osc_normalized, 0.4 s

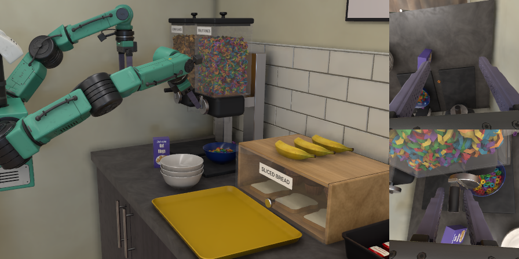R 674 5 247, 61 41 -68, 2 -86 -50, 31. L 498 218 306, 0 0 -100, 0 100 0, 80. Camera 43 -1317 522, 42 87 -25, 90 -43 0

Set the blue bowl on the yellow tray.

[-0.071, -0.039, 0.066, 0.004, 0.006, 0.006, 0.00, -0.002, -0.005, 0.001, 0.000, 0.000, 0.001, -1.00]
